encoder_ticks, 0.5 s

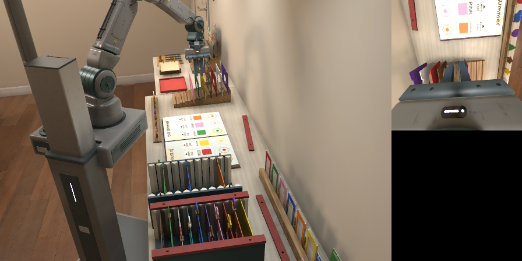R joints 16 34 -10 98 -4 54 129, 512 -238 190, -15 -10 -98, -47 88 -2, 14. Torso joints 590. Base. Camera -982 -807 847, 79 32 -52, 34 -94 -5
2235,2438,1931,3159,2004,2659,3519,14,590,0,0,2048

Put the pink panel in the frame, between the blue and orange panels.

2257,2466,2048,3121,2035,2613,3578,14,589,0,0,2048
